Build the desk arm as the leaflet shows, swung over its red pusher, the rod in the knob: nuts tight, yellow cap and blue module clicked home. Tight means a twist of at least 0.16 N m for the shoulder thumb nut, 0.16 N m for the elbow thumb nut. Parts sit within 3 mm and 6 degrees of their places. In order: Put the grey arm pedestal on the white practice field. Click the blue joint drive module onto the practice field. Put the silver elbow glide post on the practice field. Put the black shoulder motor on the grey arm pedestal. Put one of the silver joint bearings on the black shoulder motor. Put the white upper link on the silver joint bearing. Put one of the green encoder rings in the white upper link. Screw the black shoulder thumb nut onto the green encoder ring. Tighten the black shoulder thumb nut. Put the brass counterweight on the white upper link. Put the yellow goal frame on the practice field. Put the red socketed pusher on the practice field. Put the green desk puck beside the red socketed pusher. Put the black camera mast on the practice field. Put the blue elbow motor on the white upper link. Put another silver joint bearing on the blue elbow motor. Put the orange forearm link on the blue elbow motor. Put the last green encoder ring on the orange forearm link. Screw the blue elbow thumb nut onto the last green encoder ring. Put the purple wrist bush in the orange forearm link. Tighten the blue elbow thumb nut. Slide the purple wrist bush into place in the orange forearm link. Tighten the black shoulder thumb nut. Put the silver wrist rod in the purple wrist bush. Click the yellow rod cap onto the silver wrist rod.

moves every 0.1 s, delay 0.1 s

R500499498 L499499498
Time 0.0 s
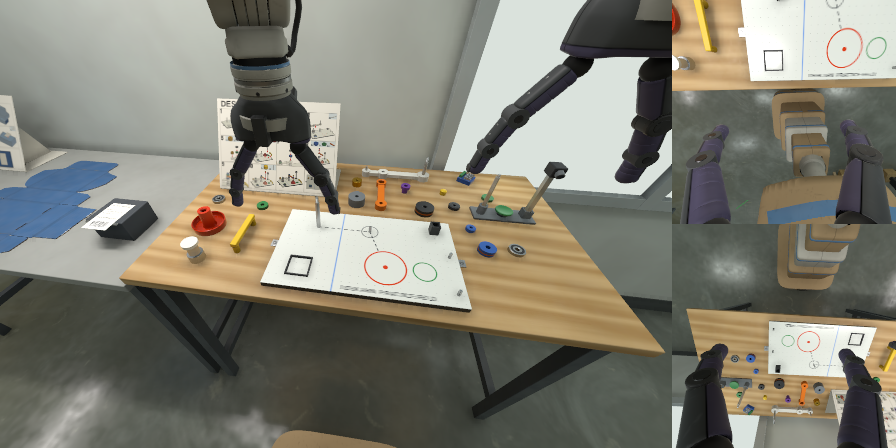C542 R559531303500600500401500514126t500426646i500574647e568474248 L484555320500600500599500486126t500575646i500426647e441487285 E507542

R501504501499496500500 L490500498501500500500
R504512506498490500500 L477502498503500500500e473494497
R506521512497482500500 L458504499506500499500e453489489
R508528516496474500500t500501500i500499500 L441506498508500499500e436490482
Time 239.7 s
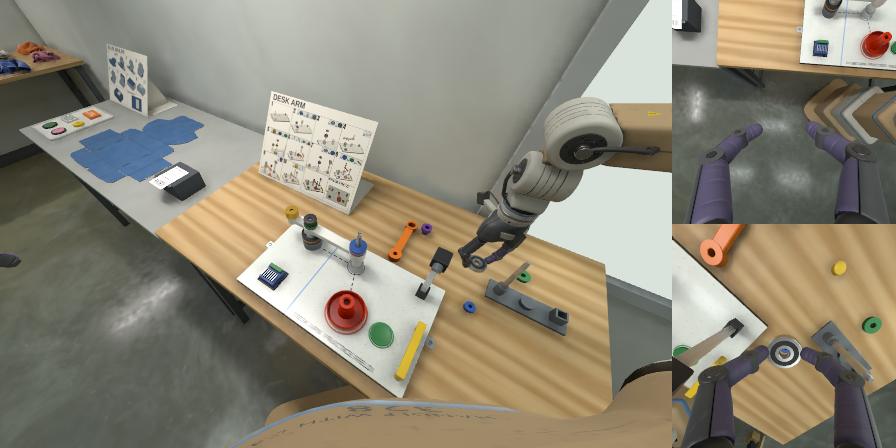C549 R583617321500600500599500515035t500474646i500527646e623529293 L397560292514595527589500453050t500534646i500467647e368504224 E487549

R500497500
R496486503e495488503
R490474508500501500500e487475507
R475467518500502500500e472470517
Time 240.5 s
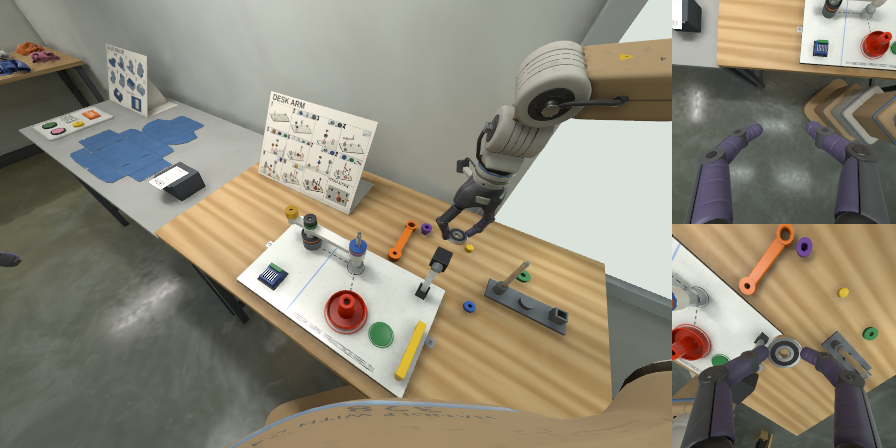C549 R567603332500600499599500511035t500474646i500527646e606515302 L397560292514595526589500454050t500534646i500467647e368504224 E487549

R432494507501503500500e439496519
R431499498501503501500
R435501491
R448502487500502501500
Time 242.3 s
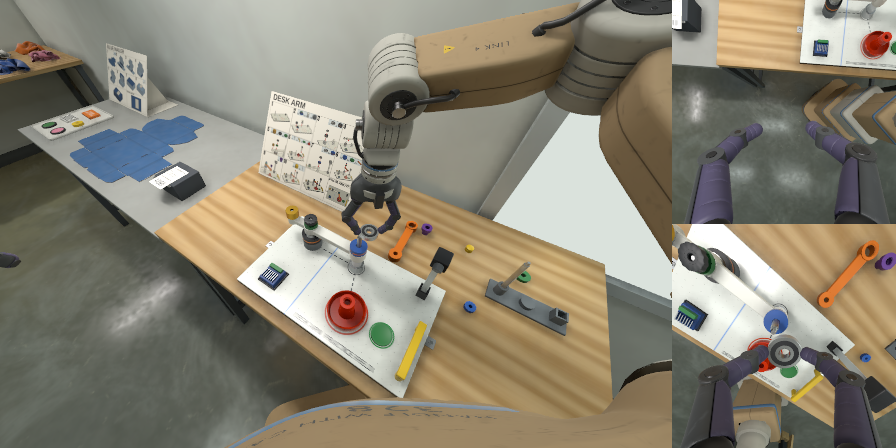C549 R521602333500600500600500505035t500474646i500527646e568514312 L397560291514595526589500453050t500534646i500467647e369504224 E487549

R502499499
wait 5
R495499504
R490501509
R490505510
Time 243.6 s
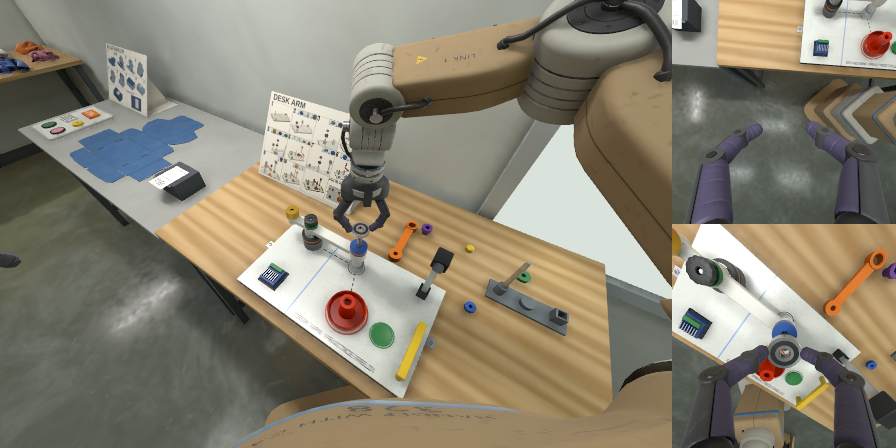C549 R517606337500600500600500505035t500474646i500527646e562517312 L397560291514595526589500454050t500534646i500467647e369504224 E487549

R501509499
R501513499
R502518499
R502519499
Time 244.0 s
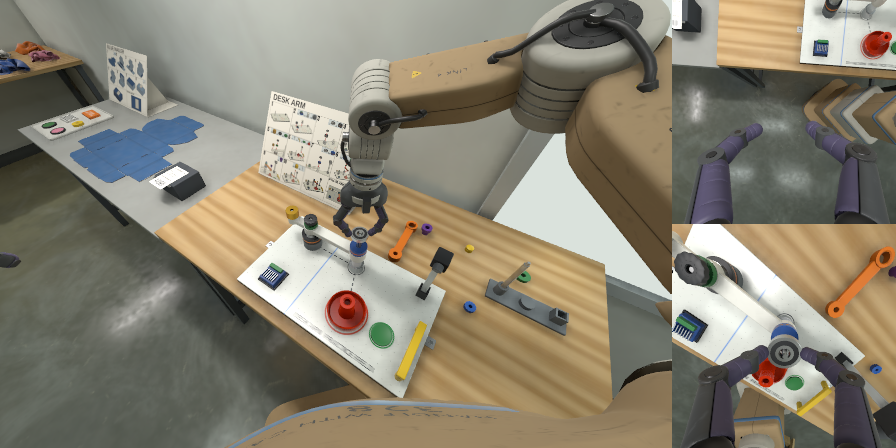C549 R517611337500600500600500505035t500474646i500527646e561520313 L397560291514595527589500453050t500534646i500467647e369504224 E487549

R501517499
R501512499
R501508499
R501503499
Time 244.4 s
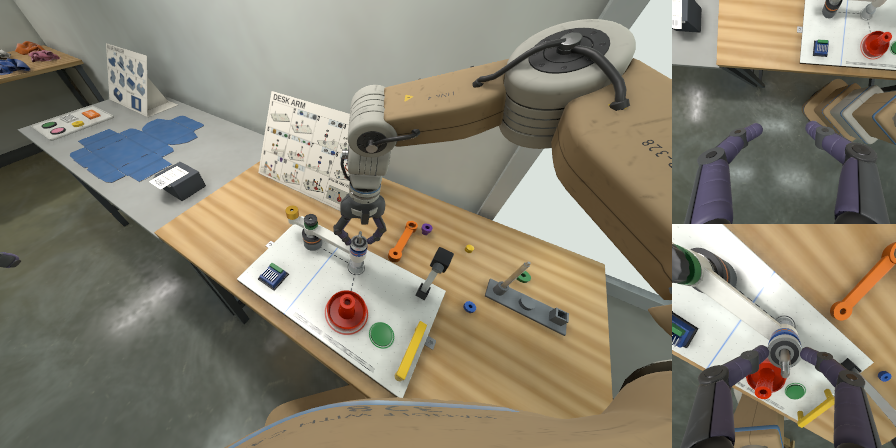C549 R517618337500600500600500505035t500474646i500527646e560525314 L397560291514595526589500453050t500534646i500467647e369504224 E487549

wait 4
Rt500504499i500493498
Rt500499500i500499500
Rt500498500i500502500
Rt500496500i500504500
Rt500491500i500508500
Ri500508500
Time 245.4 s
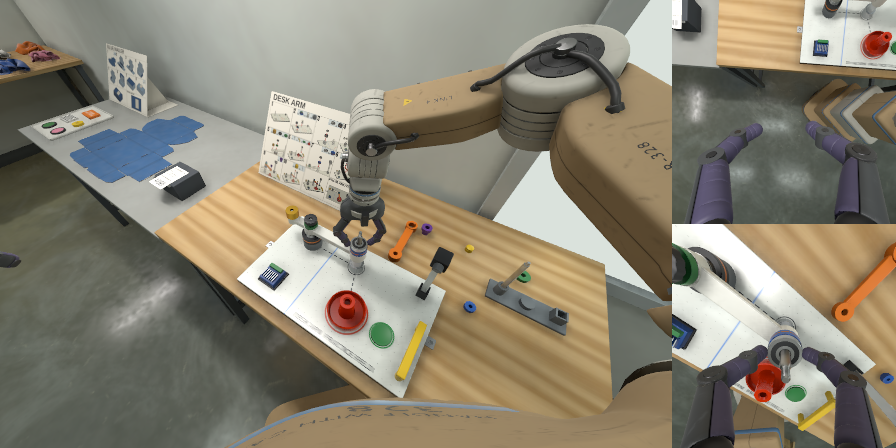C549 R517619337500600500600500505040t500472646i500529647e560525314 L397560292514595526589500453050t500534646i500467647e369504224 E487549

Ri500504500
hold
R501495499
R501488499500501500500
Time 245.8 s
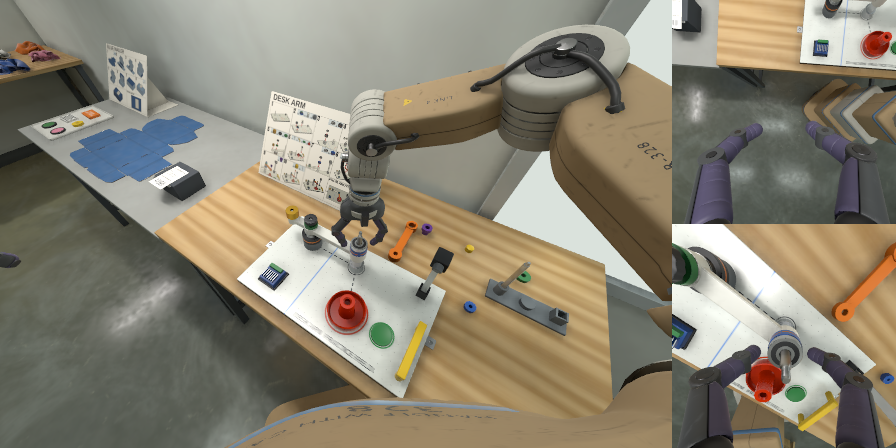C549 R517619337500600500600500505054t500465646i500535647e561525314 L397560291514595526589500453050t500534646i500467647e369504224 E487549

R503485501499507500500
R507488504499516500500
R511495508499524500500
R512500510498529501500
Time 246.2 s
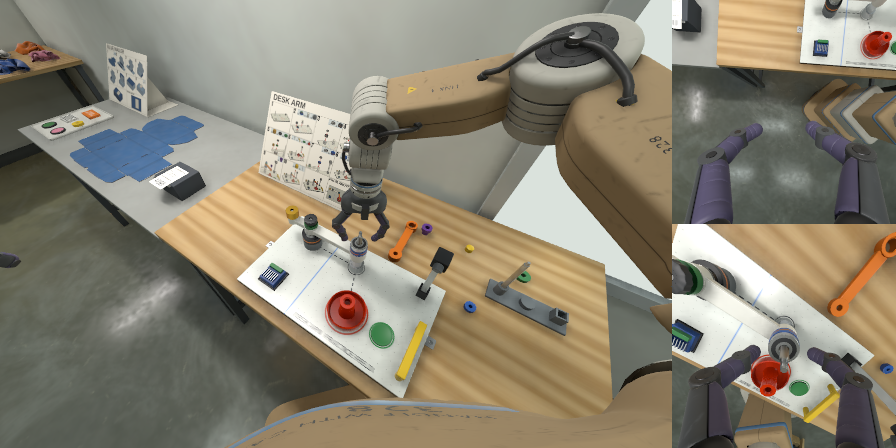C549 R519614339500600499599500489054t500464646i500535647e562524314 L397560291514595527589500453050t500534646i500467647e369504224 E487549

R513502511498532501500
R513504510498534501500
R512504509498534501500t500505500i500495500
R511504508498534501500
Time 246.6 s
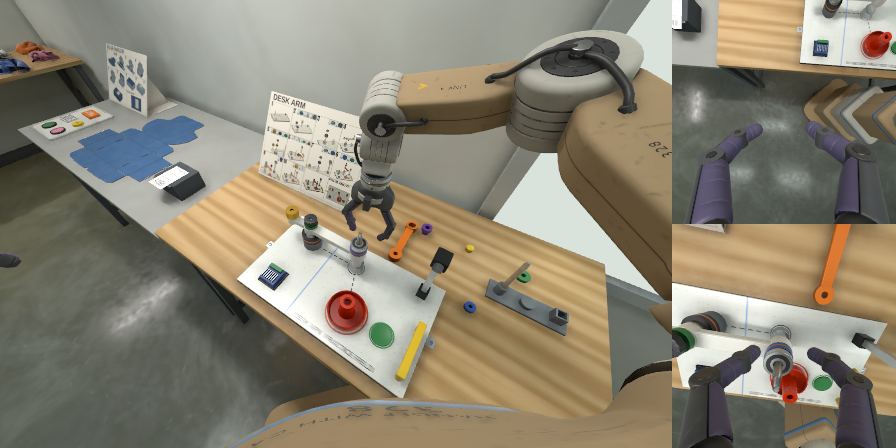C549 R523616343498600497587500450054t500464646i500535647e565527315 L397560291514595526589500453050t500534646i500467647e369504224 E487549

R510504508499534501500t500505500i500495500e505506501
R510505507499534502500t500501500i500499500e507502500
R510504507499534502500t500504500i500494499e509506501
R511504507499534502500t500502500i500497500e510509501
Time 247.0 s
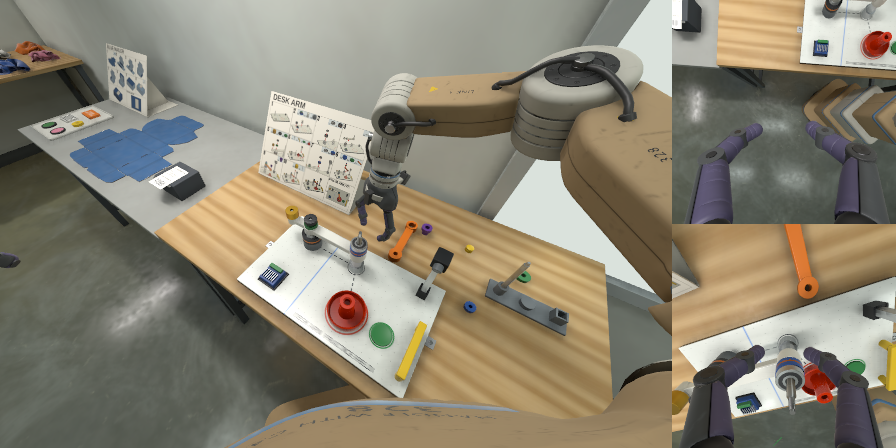C549 R526618347494600496552500415045t500469646i500531647e568529315 L397560291514595526589500453050t500534646i500467647e369504224 E487549

R510504507500534502500t500503499i500495499e512511502
R509506506500533502500t500500501i500500501e511513501
R509505506500533502500t500500501i500501500e511511501
R509504506501534502500t500499500e511508500
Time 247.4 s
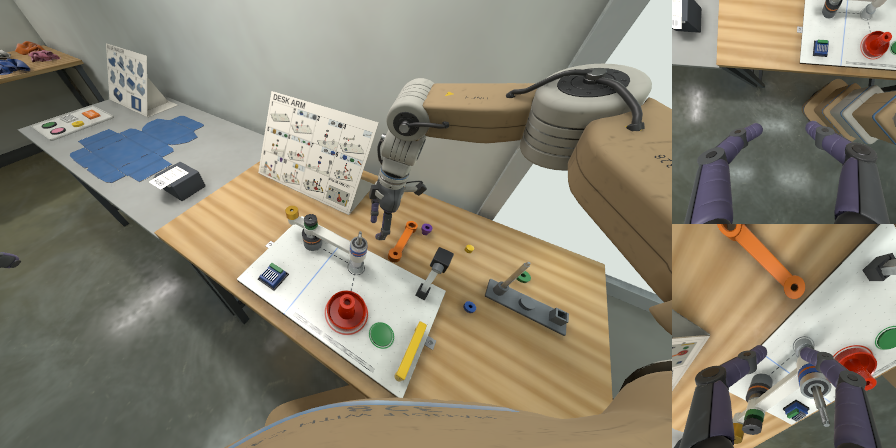C549 R530621350490599500499499400039t500472646i500527646e575534315 L397560291514595526589500453050t500534646i500467647e369504224 E487549

R509504506501534503500e513510499
R509504505501534503500
R510506505501534502500
R509504506501534502500
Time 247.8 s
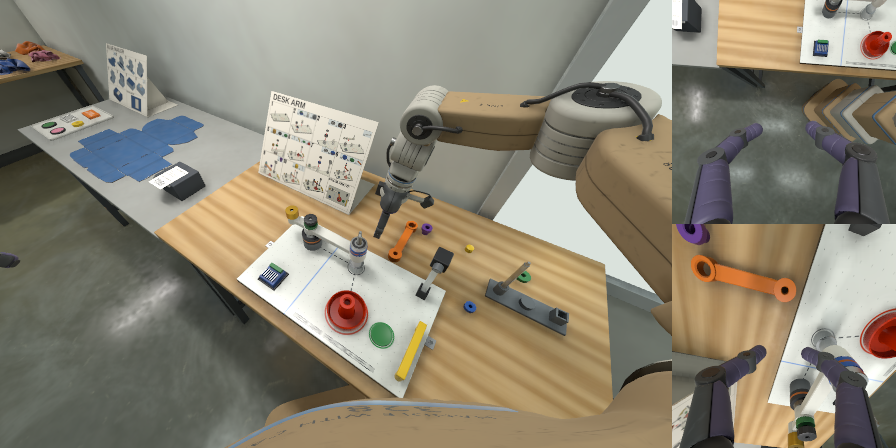C549 R533623353488599505457500410040t500471646i500528646e580537315 L397560291514595526589500453050t500534646i500467647e369504224 E487549

R508505506502534502500
R508505505502534501500
R508505506502534501500
R508506506502534501500
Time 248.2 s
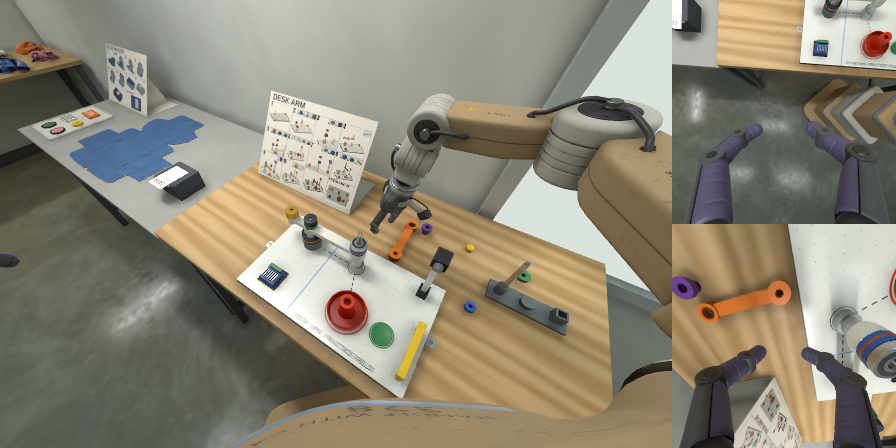C549 R536625356490599513419500441040t500471646i500528646e583541314 L397560291514595526589500453050t500534646i500467647e369504224 E487549

R508506507503534501500
R509506507503534501500
R509506507502535501500e489502501
R509506507502534500500e484499502
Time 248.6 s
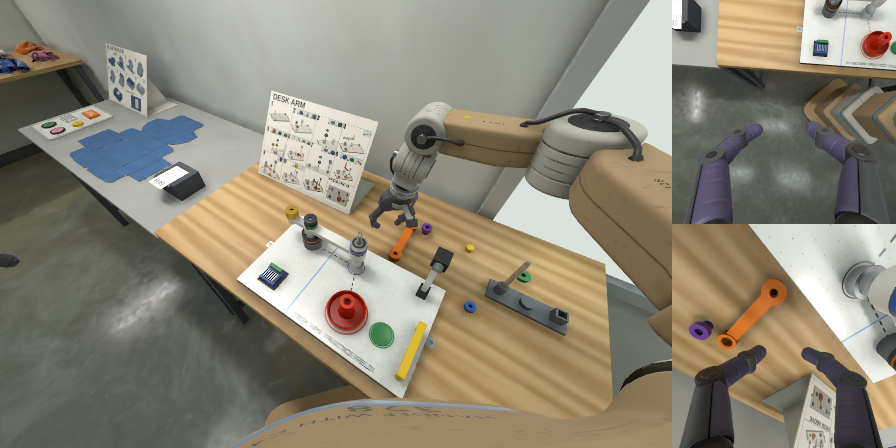C549 R540628360497598520401500488040t500471646i500528646e582545314 L397560291514595526589500453050t500534646i500467647e369504224 E487549

R509506509503533499500e480502502
R510508509503534499500
R510507509502530499500
R509506507502524499500
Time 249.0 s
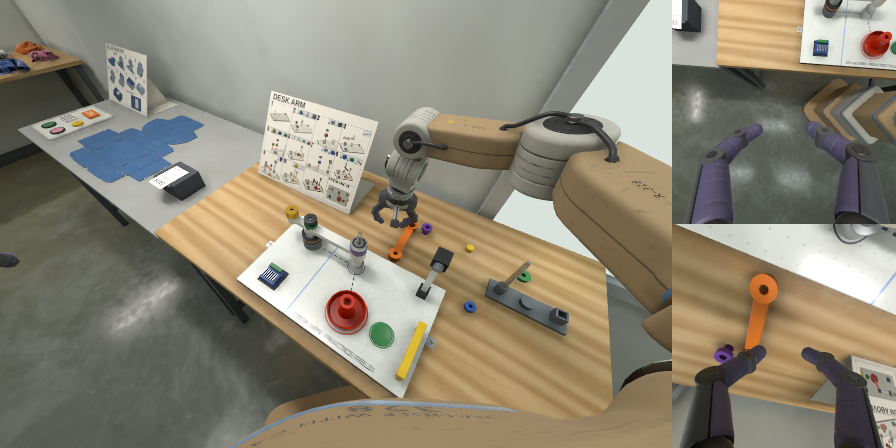C549 R544631364508597521407500536040t500471646i500528646e575546315 L397560291514595526589500453050t500534646i500467647e369504224 E487549

R506503504502515499500
R503501501501507500500
hold
hold
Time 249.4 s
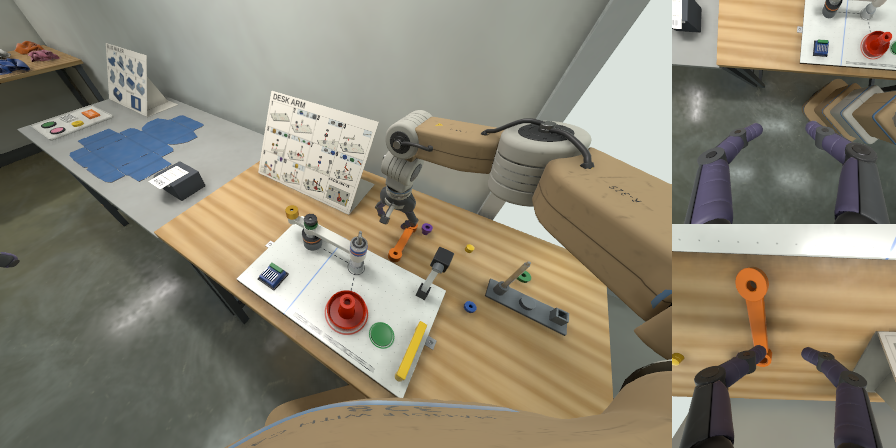C549 R546634366514597520418500558040t500471646i500528646e570548315 L397560291514595526589500453050t500534646i500467647e369504224 E487549

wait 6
R501498498
hold
hold
hold
R504504489
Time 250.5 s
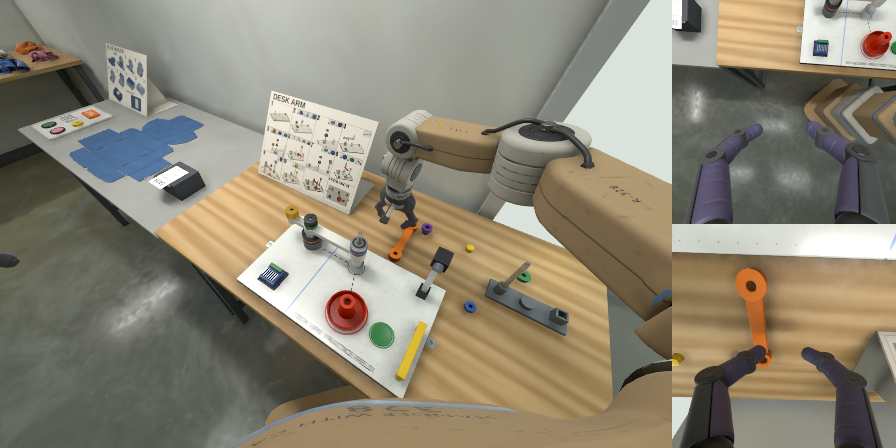C549 R546633366514597520418500557040t500471646i500528646e570548315 L397560291514595526589500453050t500534646i500467647e369504224 E487549

R507509478500499500500e518504499
R509514470e523505498
R509517469500499500500e519504498
R507520477e508505499
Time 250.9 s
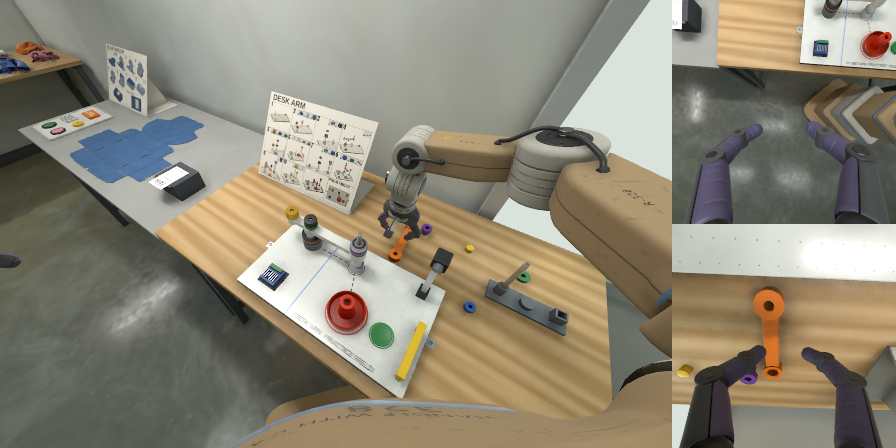C549 R548639357514597521418500557040t500471646i500528646e577550314 L397560291514595527589500453050t500534646i500467647e369504224 E487549

R504519487
R502517494
R502513498500499500500
R502507499
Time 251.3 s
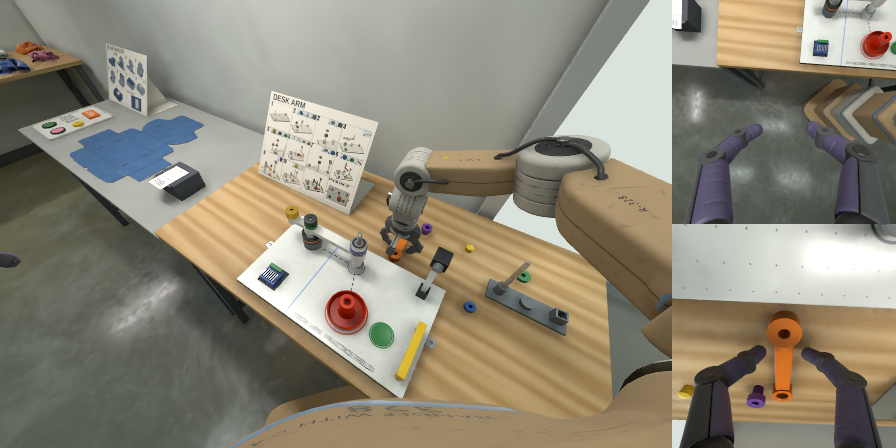C549 R550646353514597520417500556040t500471646i500528646e579552313 L397560291514595526589500453050t500534646i500467647e369504224 E487549

hold
hold
Rt500504500i500495500
hold
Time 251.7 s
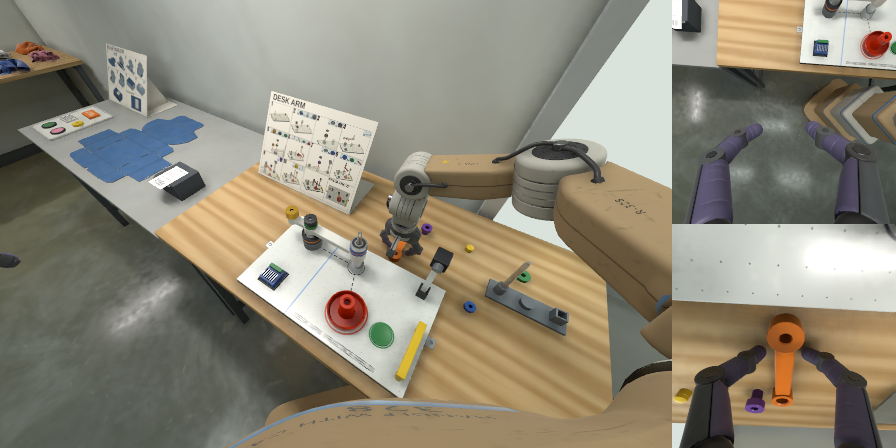C549 R550648353514597521417500556040t500471646i500528646e579553313 L397560291514595527589500453050t500534646i500467647e369504224 E487549

Rt500504500
Rt500504500i500496500
Rt500504500i500496500
Rt500504500i500496500
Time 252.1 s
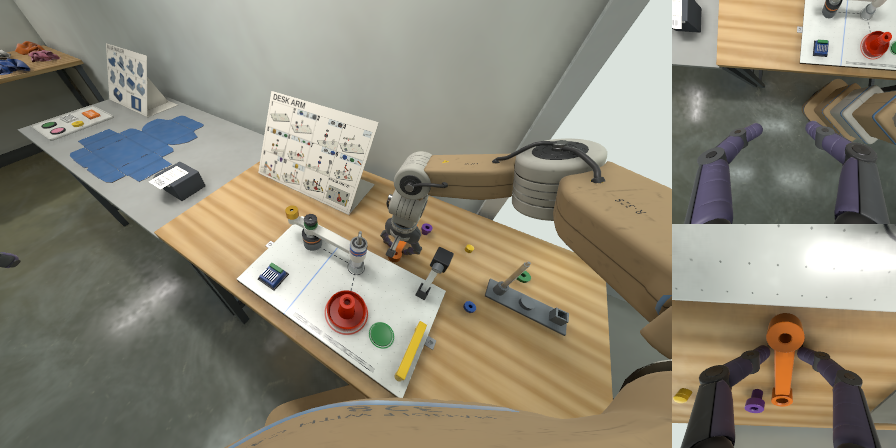C549 R550648353514597521417500556028t500477646i500522646e579553313 L397560291514595526589500453050t500534646i500467647e369504224 E487549

Rt500504500i500496500
Rt500504500i500496500
Rt500504500i500496500
Rt500499500i500499500
Rt500511496i500483493
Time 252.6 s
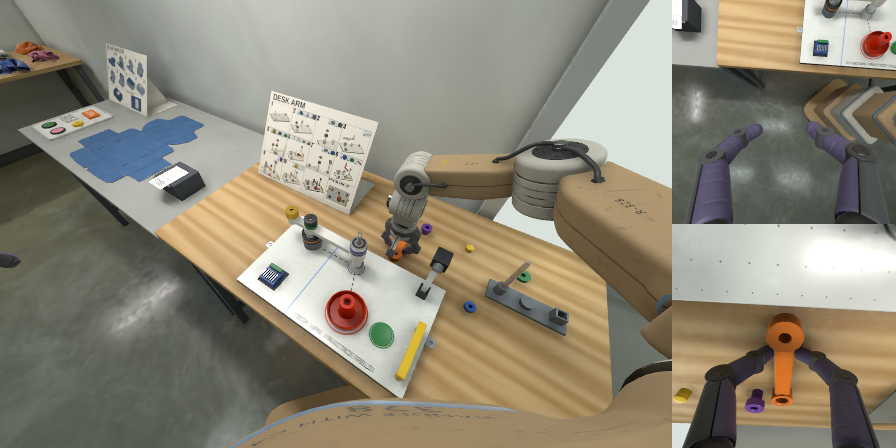C549 R550648353514597521417500556021t500481646i500519647e579553313 L397560291514595526589500453050t500534646i500467647e369504224 E487549

Rt500522490i500468483
Rt500529484i500459474
Rt500528485i500461476
Rt500528485i500460476
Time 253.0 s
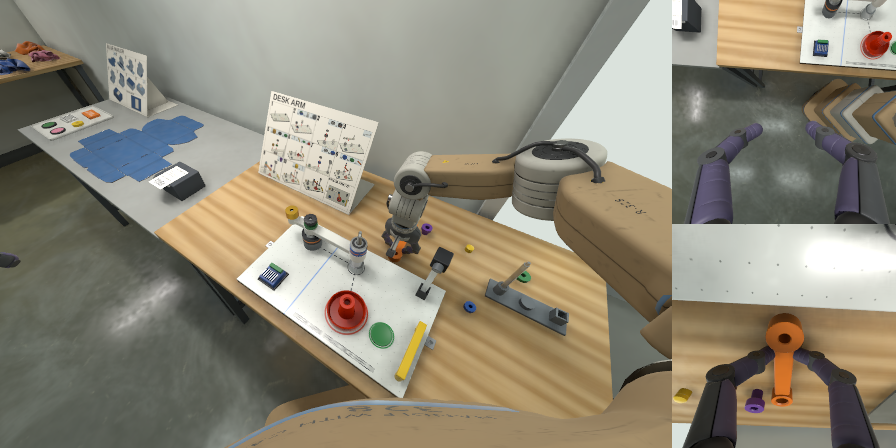C549 R550648353514597521417500556017t500483645i500517645e579553313 L397560291514595526589500453050t500534646i500467647e369504224 E487549

hold
hold
R500489499502499499500
R500479499503497498500
R499473498503488498500
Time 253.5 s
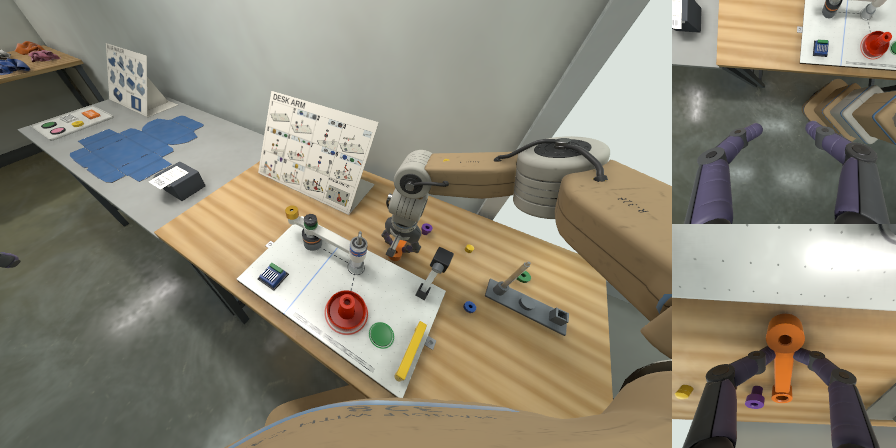C549 R550645353515596523416500555017t500483645i500517645e580553313 L397560291514595526589500453050t500534646i500467647e369504224 E487549

R497471498501478499500
R493470500500471500500
R490470500500466500500
R489472500500464500500e515480498
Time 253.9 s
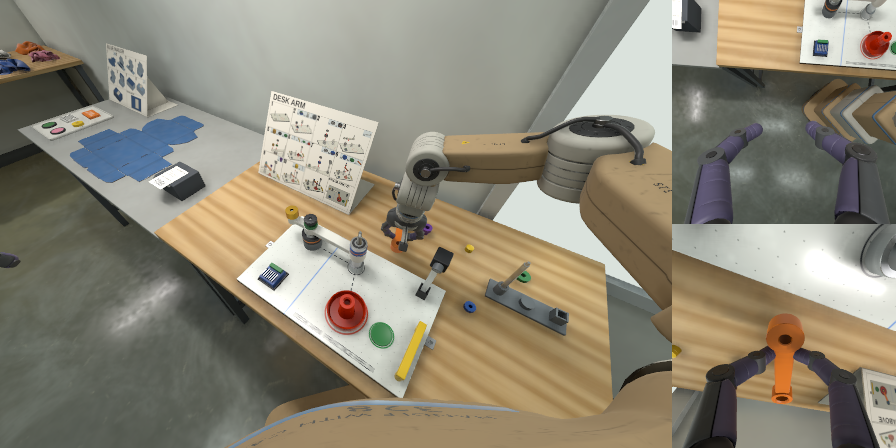C549 R547633353507596528403500524017t500483645i500517645e585546313 L397560291514595526589500453050t500534646i500467647e369504224 E487549

R489474499499464500500e512481498
R488476499499464500500e510483498
R488478498500464500500e510485497
R488478498500464501500
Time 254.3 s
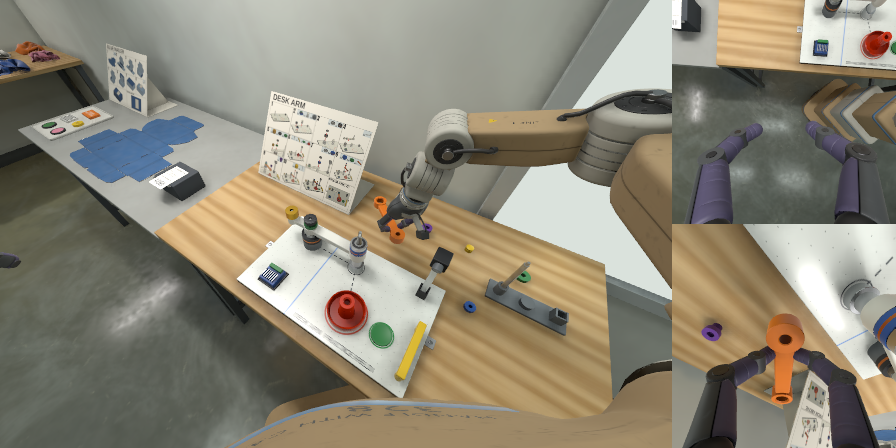C549 R541623353493596527404501472017t500483645i500517645e591538312 L397560291514595526589500453050t500534646i500467647e369504224 E487549

R488479497500464501500
R489480497500464500500
R488480496500463500500
R488480495500464500500
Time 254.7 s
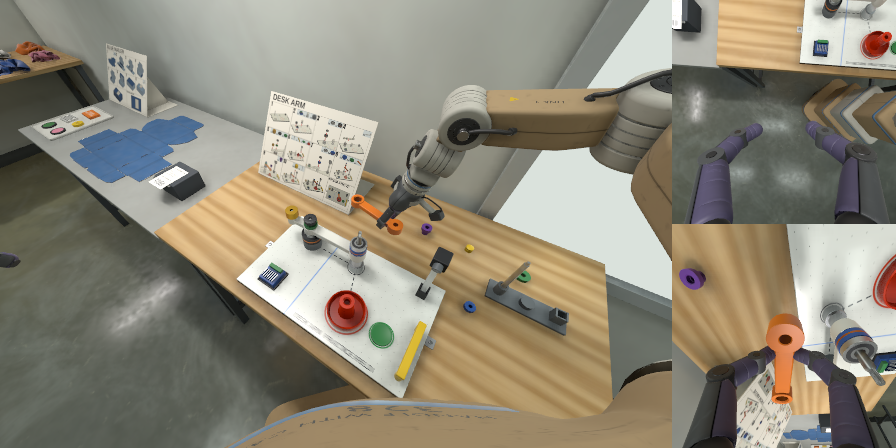C549 R536615352480596520431501428017t500483645i500517645e594532311 L397560291514595526589500453050t500534646i500467647e369504224 E487549

R488481494500464500500
R488481494500464500500
R488482493500464500500
R488482491500464500500e480483502
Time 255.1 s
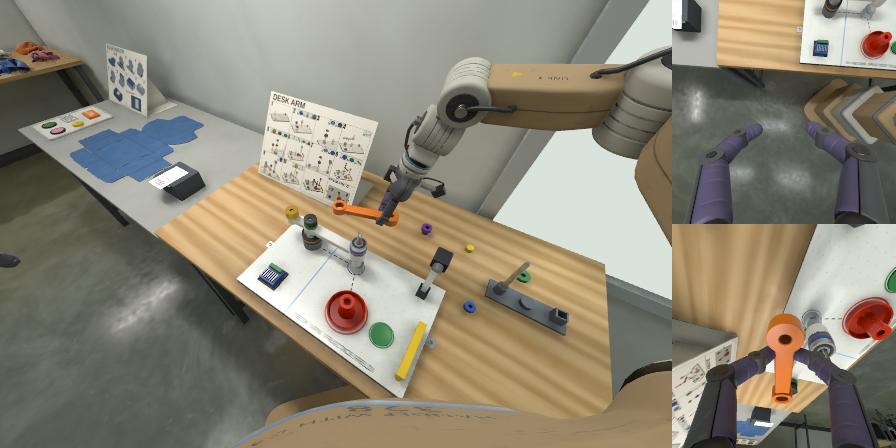C549 R530608350473596507477500403017t500483645i500517645e592527312 L397560291514595526589500453050t500534646i500467647e369504224 E487549

R487482490500464500500
R487482488500464500500
R488483486499464500500
R489484484500464500500
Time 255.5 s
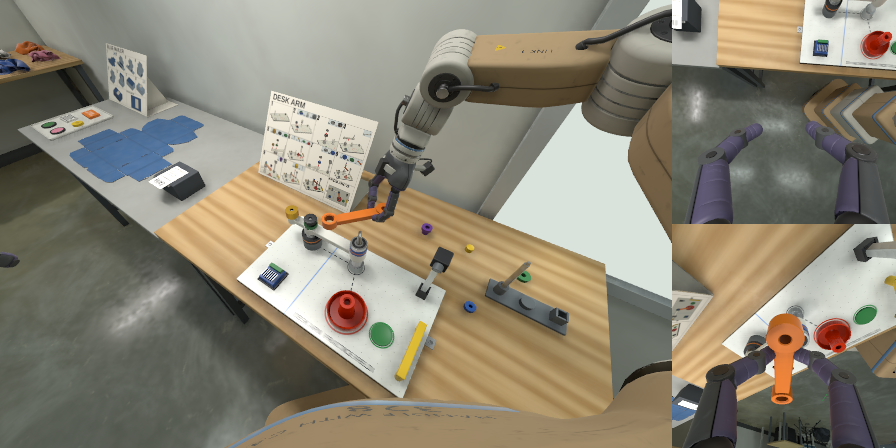C549 R524600344473596490535500406017t500483645i500517645e580518312 L397560291514595526589500454050t500534646i500467647e369504224 E487549

R489486482500464500500
R489488478500464500500
R490491475500464500500
R493500473499465500500
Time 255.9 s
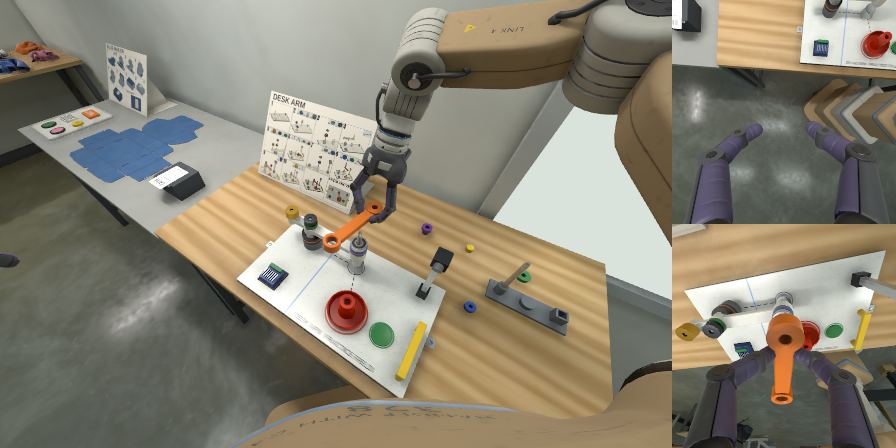C549 R519595336482596478577500437017t500483645i500517645e570512311 L397560291514595526589500453050t500534646i500467647e369504224 E487549

R495508474499466500500
R497514482500473500500
R499515489500480501500
R501510495500490501500
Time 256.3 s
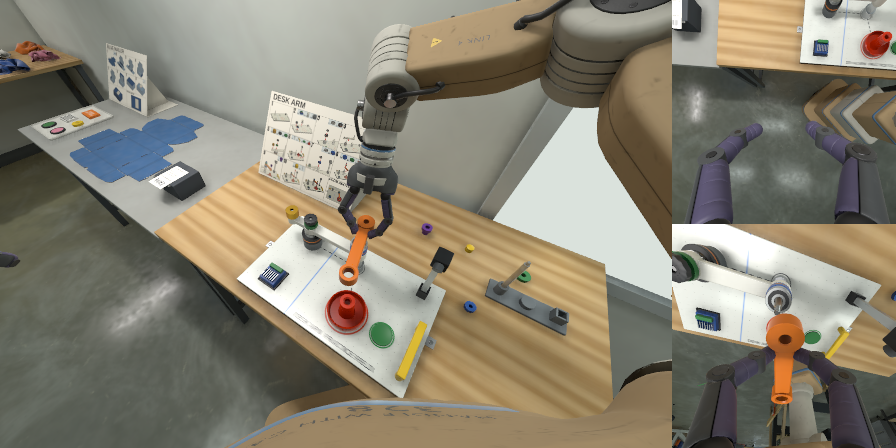C549 R517600328492596473595500470017t500483645i500517645e564512311 L397560291514595526589500453050t500534646i500467647e369504224 E487549

hold
R502499499500500500500
hold
hold
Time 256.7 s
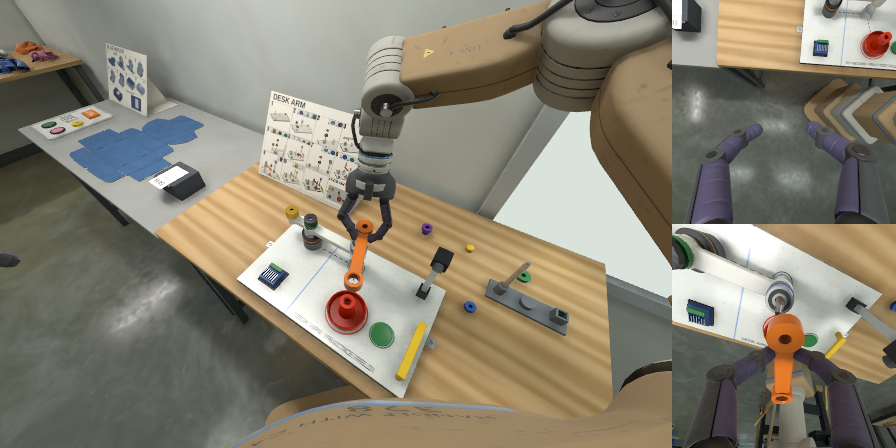C549 R517601328493596472597500475017t500483645i500517645e562513311 L397560291514595526589500453050t500534646i500467647e369504224 E487549

hold
hold
R498502504
R496505509
R497508508
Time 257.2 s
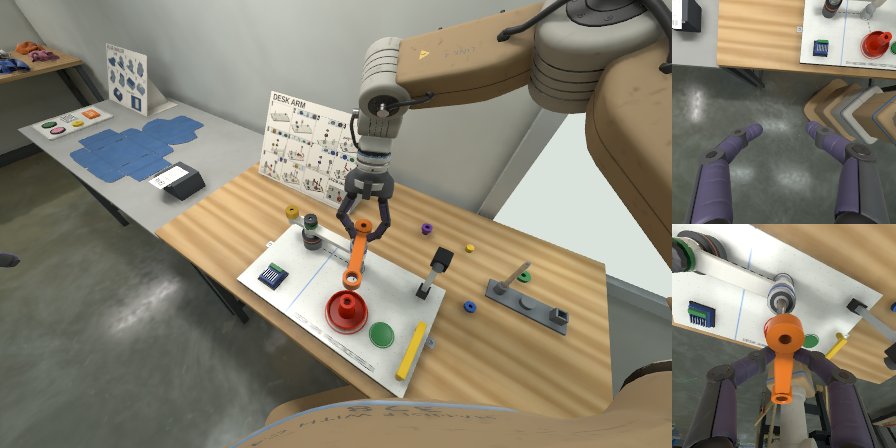C549 R516602329493596472597500475017t500483645i500517645e561513311 L397560291514595527589500453050t500534646i500467647e369504224 E487549

R500509503499500501500
R502509500497500501500
R502508499497500501500
R501509498498500501500
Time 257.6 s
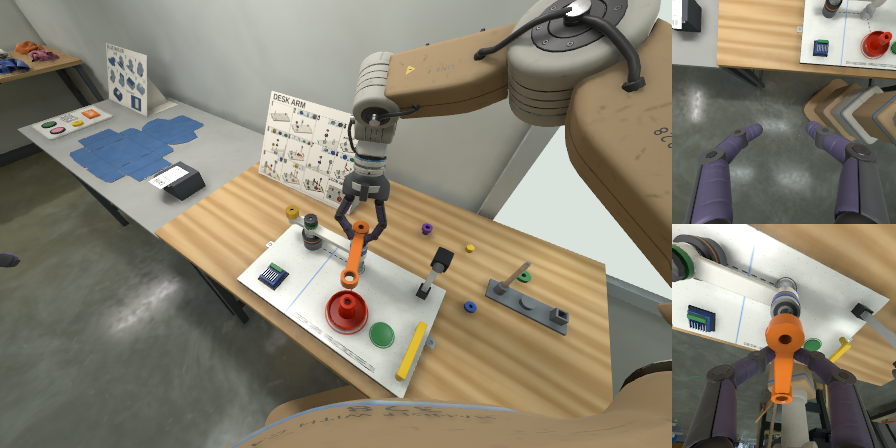C549 R516606331492595469597500475017t500483645i500517645e557517311 L397560291514595526589500453050t500534646i500467647e369504224 E487549

R501510499498500501500
R502510499
R502511499
R502511499
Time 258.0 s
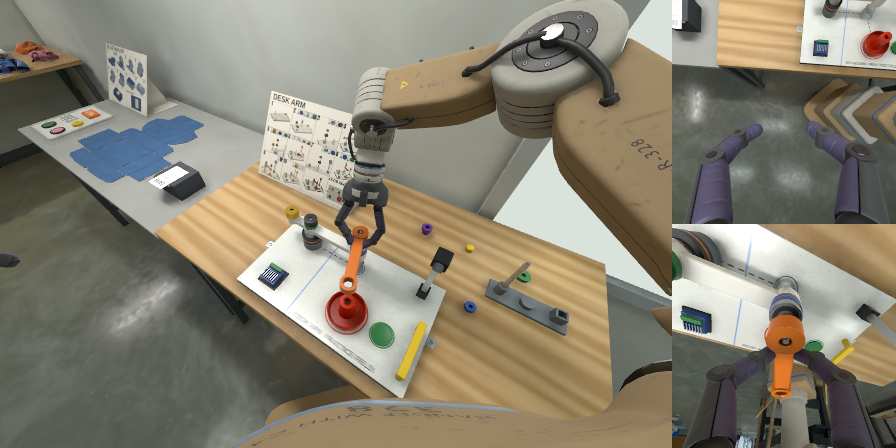C549 R516611331491594467597500475017t500483645i500517645e556521312 L397560291514595527589500453050t500534646i500467647e369504224 E487549

R501510499
R501507499
R501505499
R501503499
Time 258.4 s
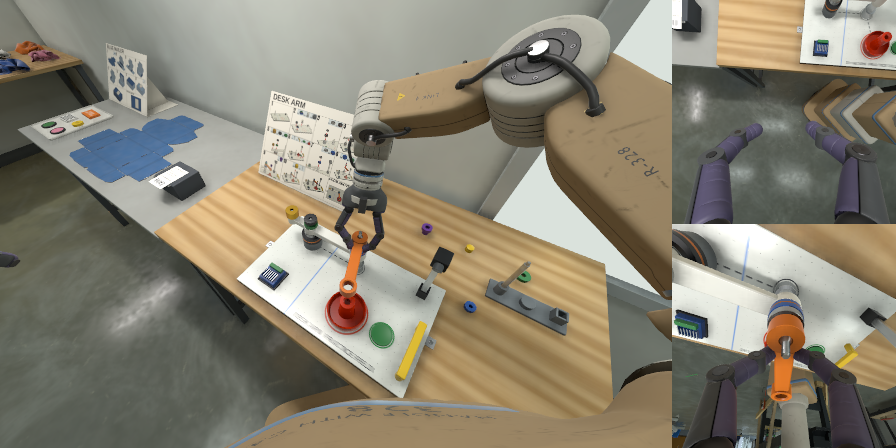C549 R516615331491594467597500475017t500483645i500517645e556524313 L397560291514595527589500453050t500534646i500467647e369504224 E487549

hold
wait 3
Rt500514494i500477490
Rt500499500i500499500
Rt500498500i500502500
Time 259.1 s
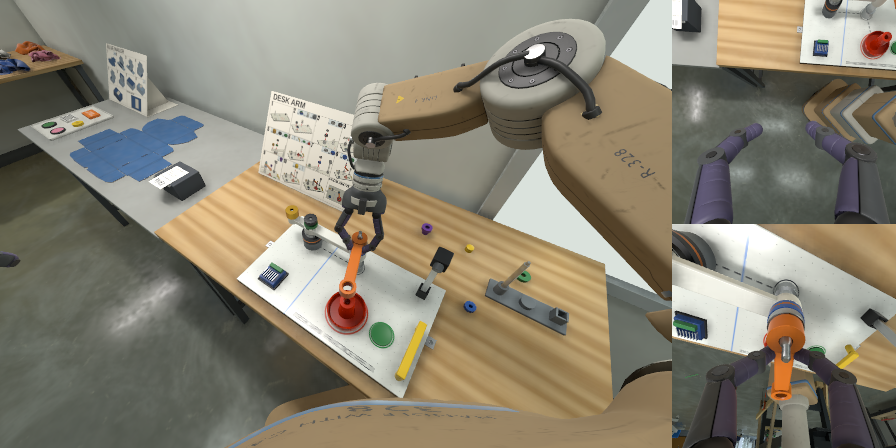C549 R516616331491594467597500475018t500483645i500517646e555524313 L397560292514595527589500453050t500534646i500467647e369504224 E487549

Rt500496500i500504500
Rt500492500i500508500
R502499498t500490501i500509500
Rt500493501i500507501
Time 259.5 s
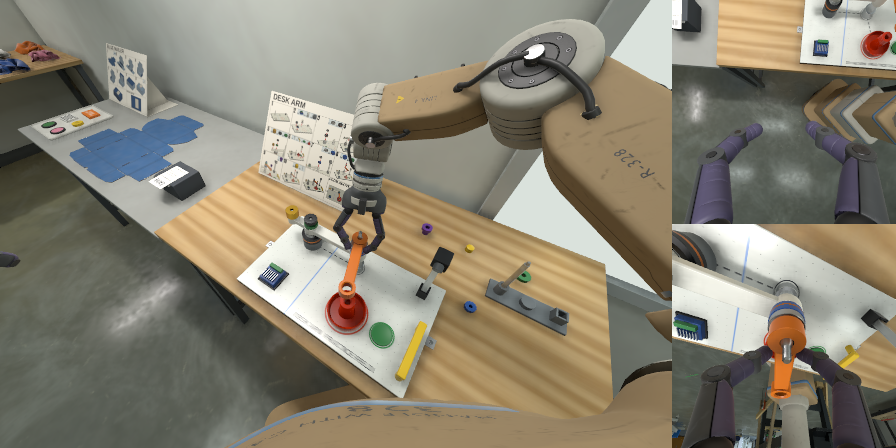C549 R516616331491594467597500475030t500477645i500523646e555525313 L397560291514595526589500453050t500534646i500467647e369504224 E487549

Ri500503501
R502492499
R502479499
R507468500501500500500t500494500i500506499
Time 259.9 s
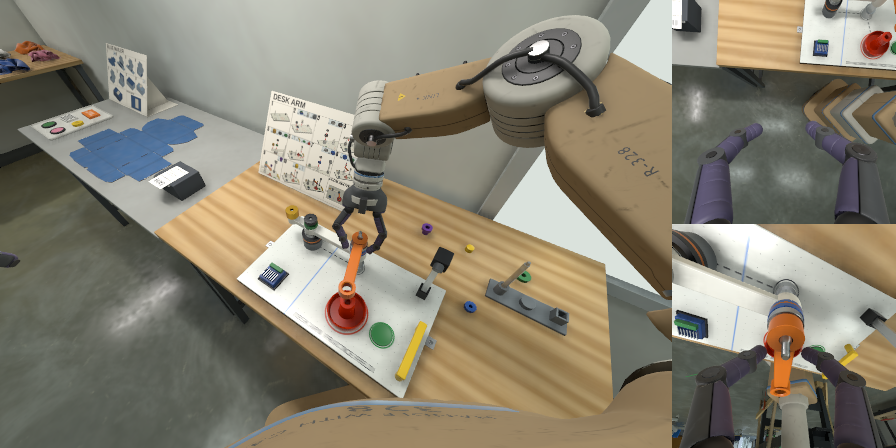C549 R516612331491594467597500475040t500472646i500528647e556522312 L397560291514595526589500453050t500534646i500467647e369504224 E487549

R516465504502500499500
R531469509502500499500i500505500
R548480513503500499500e528488500
R560493513504500499500e538497502
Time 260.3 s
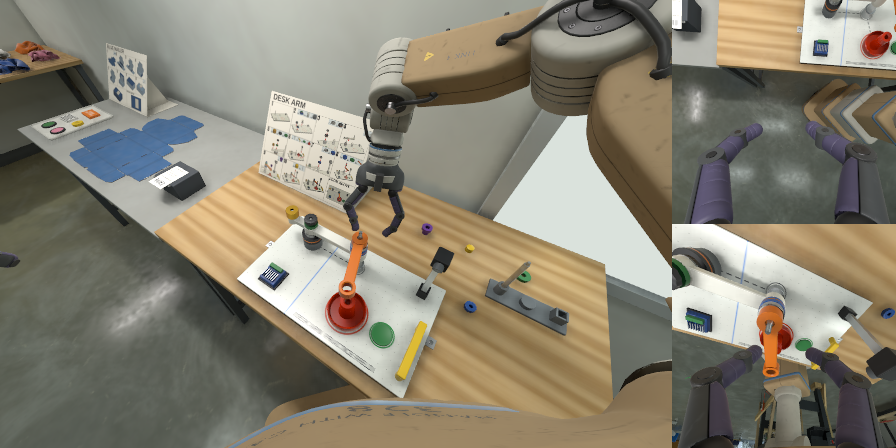C549 R525601334492595470597500475051t500466646i500533646e562514311 L397560291514595527589500453050t500534646i500467647e369504224 E487549

R566503512504500499500
R567510510505500498500e544504498
R567513507505500498500e544509497
R565517504505500498500e544512494
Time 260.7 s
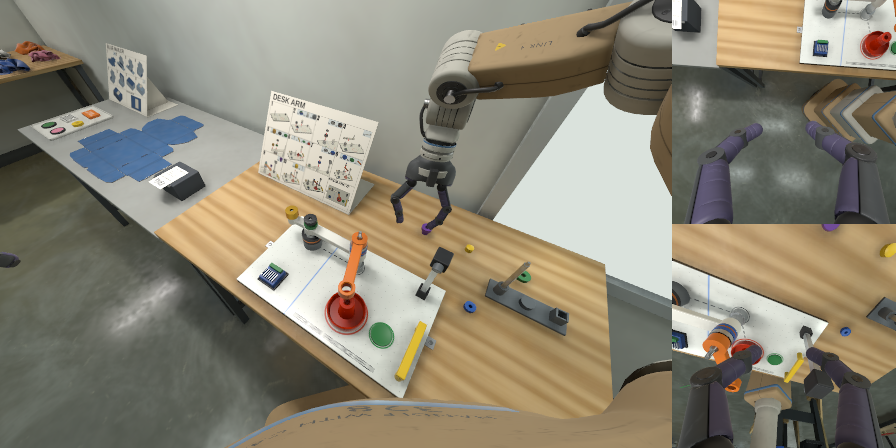C549 R551603339493597477597501475051t500466646i500534647e581513311 L397560291514595526589500453050t500534646i500467647e369504224 E487549

R566520502506500498500e545515491
R566522500507500498500
R564522498506500498500e542518485
R562523496506500498500e539520483
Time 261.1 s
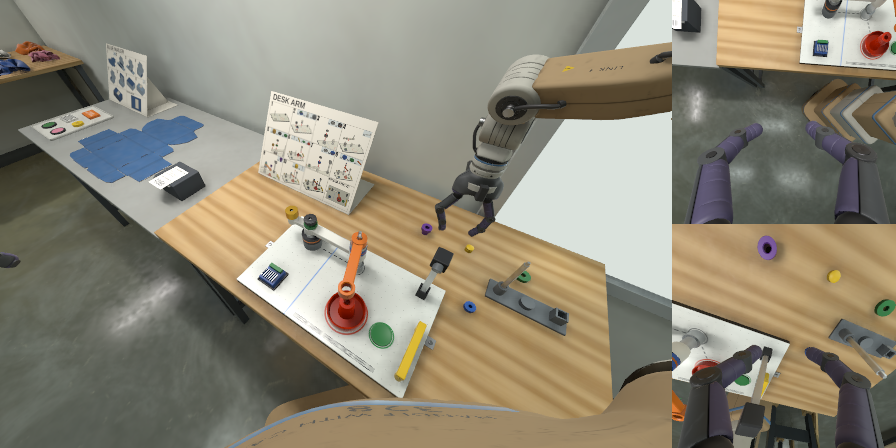C549 R582614340495599486597501475051t500466646i500534647e605521304 L397560291514595527589500453050t500534646i500467647e368504224 E487549

R563525493506501497500e537522481
R561525491506501498500e535522478
R560525489506500498500e534523475
R559525487505500498500e528523476
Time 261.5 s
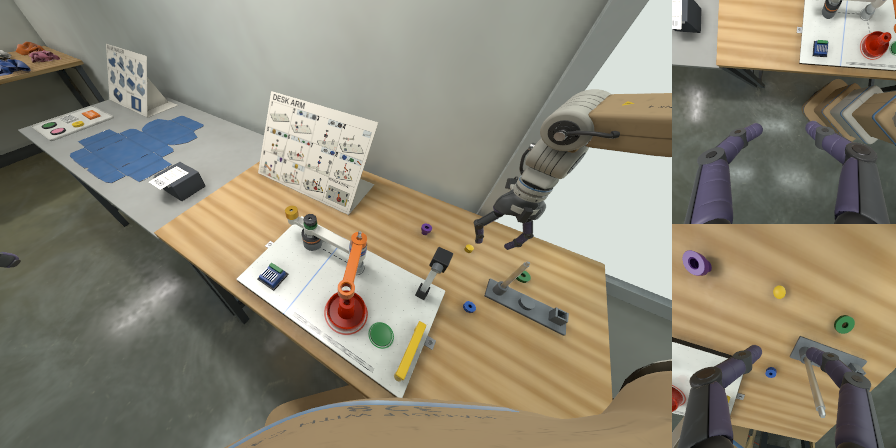C549 R605623338497600493596501474051t500466646i500534647e617528297 L397560292514595527589500453050t500534646i500467647e368504224 E487549

R559526485505500498500e524519476
R552523485504500498500e519518479
R539517486503500499500
R524511490502500499500
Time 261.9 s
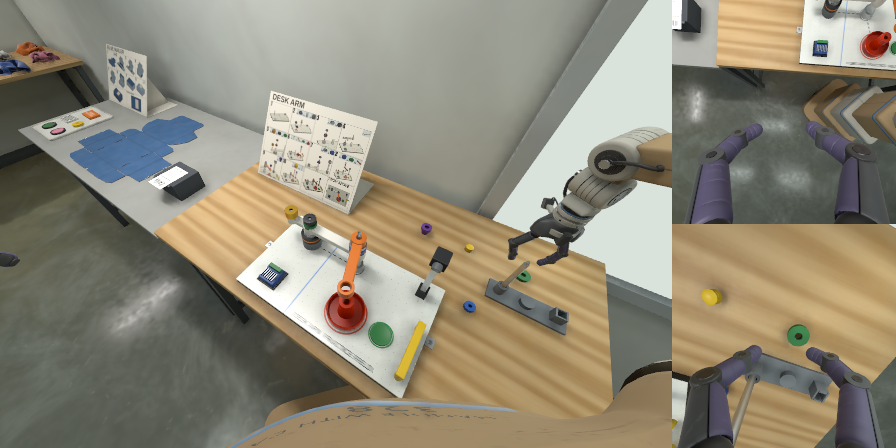C549 R628633332500600498597500474051t500466646i500534647e628535287 L397559292514595526589500454050t500534646i500467647e368503224 E487549

R510503495
hold
R499498499
hold
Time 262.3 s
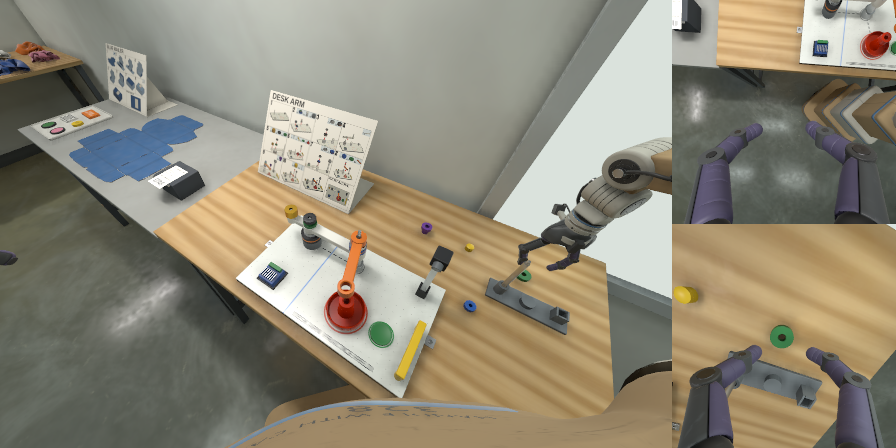C549 R632635330500600499597500474051t500466646i500534647e630537284 L397559292514595526589500453050t500534646i500467647e369503224 E487549

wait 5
R498498500
R497498500
hold
hold
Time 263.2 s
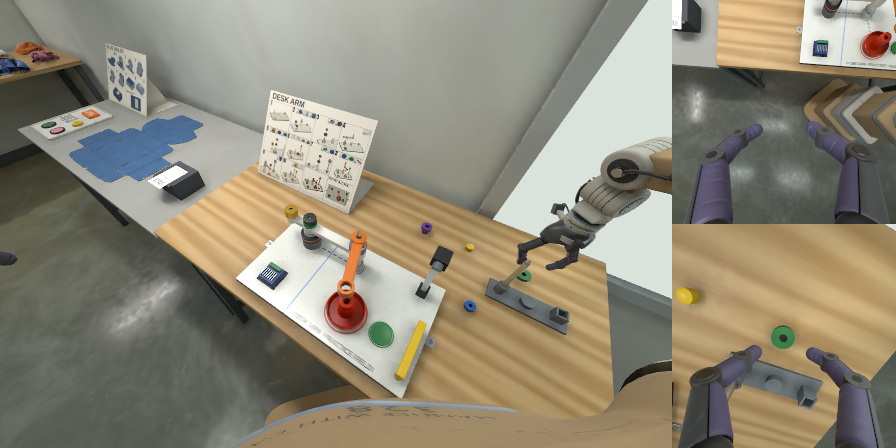C549 R632635330500600499597500474051t500466646i500534647e630537284 L397559292514595526589500453050t500534646i500467647e369503224 E487549

hold
R499510498501501500500
R498521498
R499524499
